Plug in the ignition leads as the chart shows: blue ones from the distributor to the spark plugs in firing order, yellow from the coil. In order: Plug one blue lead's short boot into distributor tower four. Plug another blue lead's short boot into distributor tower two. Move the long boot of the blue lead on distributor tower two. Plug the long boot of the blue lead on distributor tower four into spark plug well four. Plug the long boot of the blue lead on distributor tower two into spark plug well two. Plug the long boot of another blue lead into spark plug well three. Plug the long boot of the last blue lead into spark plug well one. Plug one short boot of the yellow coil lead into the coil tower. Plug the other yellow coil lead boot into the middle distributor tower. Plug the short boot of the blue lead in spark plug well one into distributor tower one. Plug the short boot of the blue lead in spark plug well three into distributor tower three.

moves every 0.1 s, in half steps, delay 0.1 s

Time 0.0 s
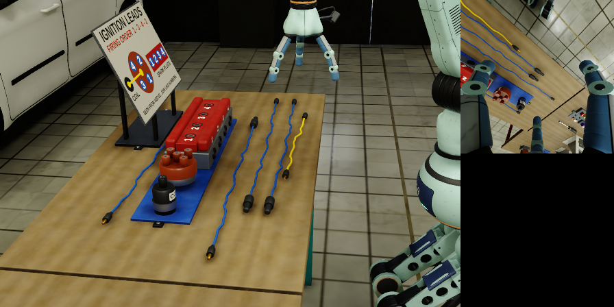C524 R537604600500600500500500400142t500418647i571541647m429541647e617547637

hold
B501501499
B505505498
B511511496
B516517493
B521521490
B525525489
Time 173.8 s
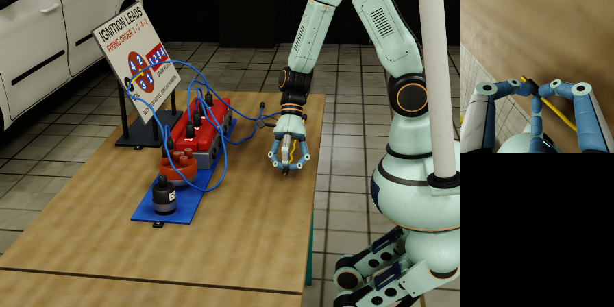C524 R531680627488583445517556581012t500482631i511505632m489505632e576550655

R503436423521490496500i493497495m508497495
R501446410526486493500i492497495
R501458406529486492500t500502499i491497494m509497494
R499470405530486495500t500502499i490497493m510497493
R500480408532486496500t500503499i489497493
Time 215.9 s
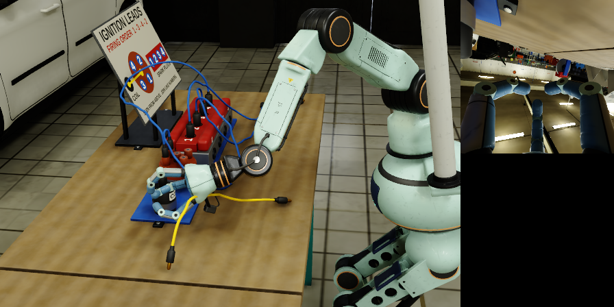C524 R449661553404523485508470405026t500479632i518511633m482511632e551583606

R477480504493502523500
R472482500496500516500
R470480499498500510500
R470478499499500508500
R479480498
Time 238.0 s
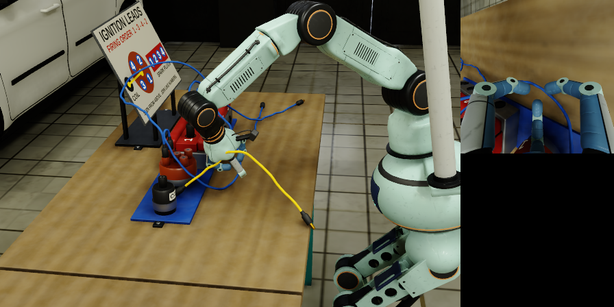C524 R497674617534582546452557433026t500479632i518511633m482511632e544580622

hold
R490484494500500511500
R479468487500500522500
R478460480500498528500
R477462478498498532500
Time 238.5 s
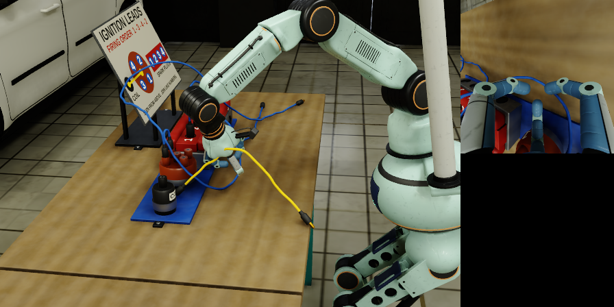C524 R495670615527584546448553433026t500479632i518511633m482511632e546578622

R477462478497498533500
R476464473497498535500
R475462466497498540500
R474460462497500544500
R474458457497500546500
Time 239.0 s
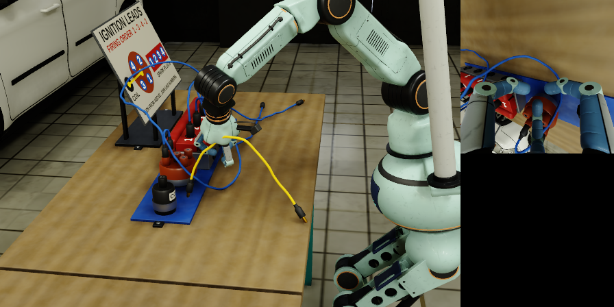C524 R486659607494589545433530431026t500479632i518511633m482511632e558566622

R473460459497498546500
R475466466502494544500
R477472471506488539500
R477478476511480532500
R477480478515474527500
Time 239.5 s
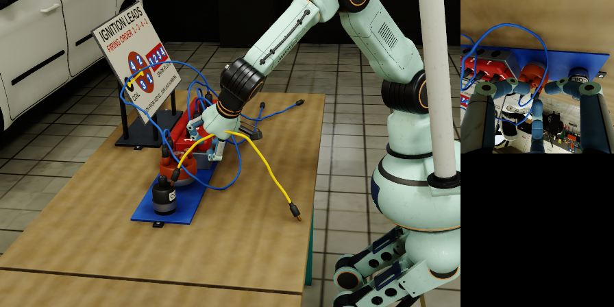C524 R479650598460580544431504428026t500479632i518511633m482511632e564562621

R477482476518470524500
R479482472522466522500
R482484469525462519500
R483484467527460517500
R486486464530458516500
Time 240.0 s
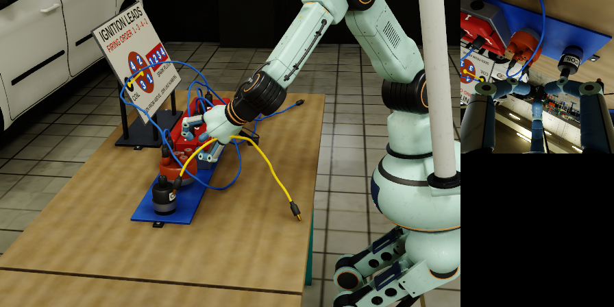C524 R472645590432561540454506412026t500479632i518511633m482511632e567561619

R491488464530460516500
R496490462529462518500
R500490463529464518500
R503490465526468521500
R506490468525472525500
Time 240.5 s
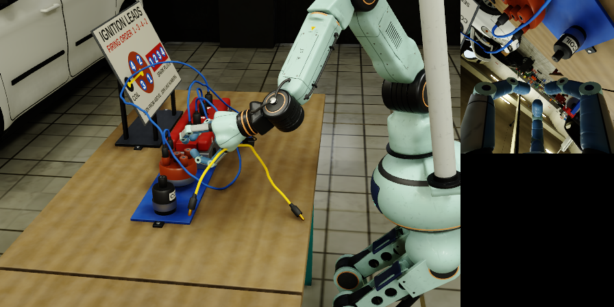C524 R470641580411539525486528405026t500479632i518511633m482511632e568561616

R511492472521476528500
R516492476516480530500
R522492478512484535500
R527496481510488539500
R533500481512488541500
